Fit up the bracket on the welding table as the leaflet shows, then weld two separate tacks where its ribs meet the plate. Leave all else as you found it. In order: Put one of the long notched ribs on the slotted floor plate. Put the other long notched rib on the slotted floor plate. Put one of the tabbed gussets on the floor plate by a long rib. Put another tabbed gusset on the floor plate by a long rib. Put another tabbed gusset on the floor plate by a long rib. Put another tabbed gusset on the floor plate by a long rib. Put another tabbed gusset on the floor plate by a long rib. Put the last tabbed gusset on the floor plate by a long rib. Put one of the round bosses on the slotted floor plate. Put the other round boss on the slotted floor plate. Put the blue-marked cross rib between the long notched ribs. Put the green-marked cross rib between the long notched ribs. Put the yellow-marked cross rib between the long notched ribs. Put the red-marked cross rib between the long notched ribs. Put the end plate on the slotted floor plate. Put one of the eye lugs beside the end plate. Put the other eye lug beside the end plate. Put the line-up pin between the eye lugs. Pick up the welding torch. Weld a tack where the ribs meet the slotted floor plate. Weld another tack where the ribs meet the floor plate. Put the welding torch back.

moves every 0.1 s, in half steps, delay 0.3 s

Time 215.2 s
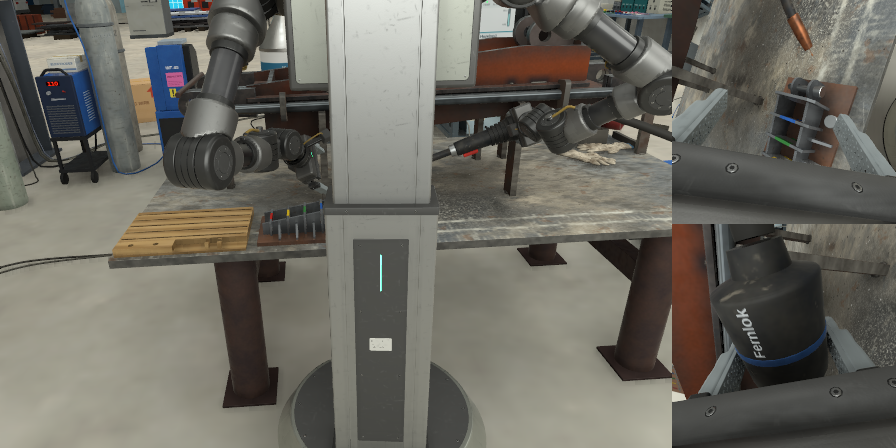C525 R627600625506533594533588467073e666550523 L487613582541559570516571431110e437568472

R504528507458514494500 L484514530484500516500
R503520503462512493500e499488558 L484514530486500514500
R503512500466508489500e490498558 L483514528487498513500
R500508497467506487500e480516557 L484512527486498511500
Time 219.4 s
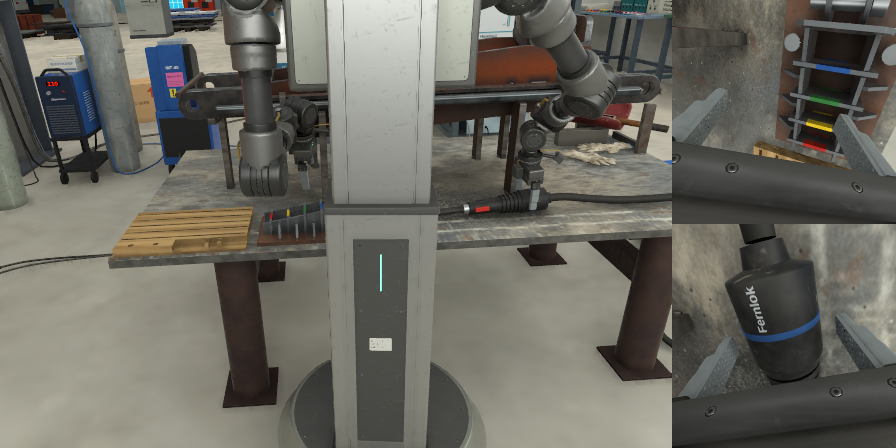C525 R641655627506599514511514402100e648561562 L473627615503594534493534406110e456593524

R497466494
R499484499
hold
hold
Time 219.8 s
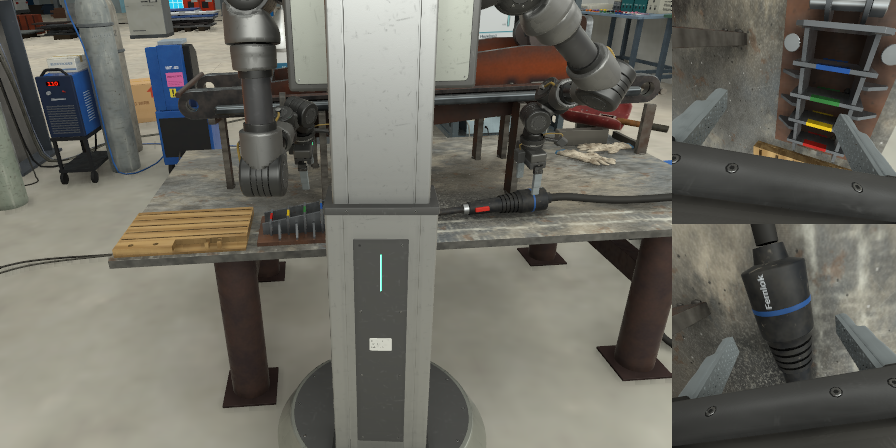C525 R641643625507599514511514402100e653557559 L473627615503594534493534406110e456593524

hold
hold
hold
hold
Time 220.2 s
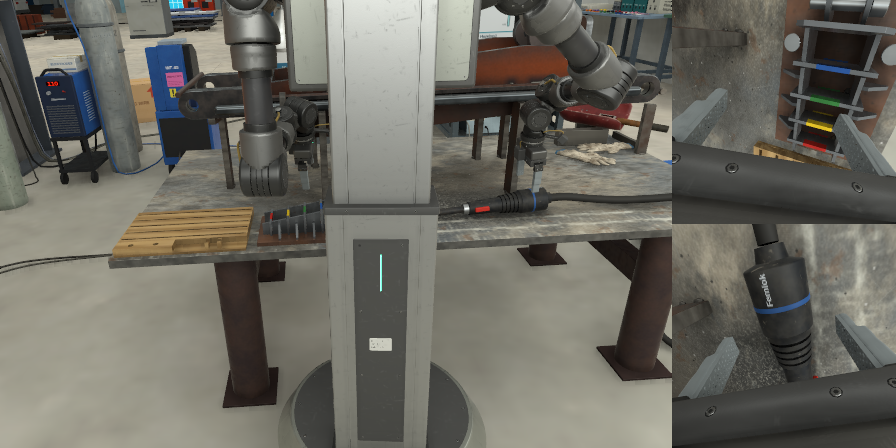C525 R641642625506599514511513402100e654556559 L473627615503594534493534406110e456593524

hold
hold
hold
hold
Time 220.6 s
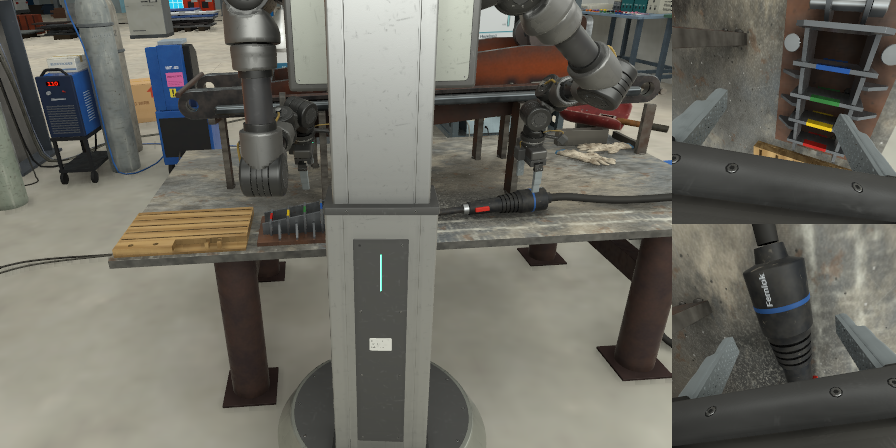C525 R641642625506599514511513402100e654556559 L473627615503594534493534406110e456593524

hold
hold
hold
hold
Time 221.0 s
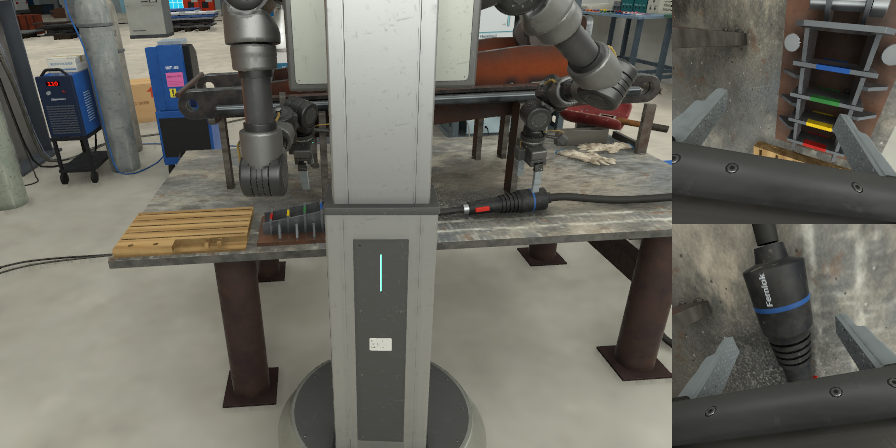C525 R641642625506599514511513402100e654556559 L473627615503594534493534406110e456593524

done
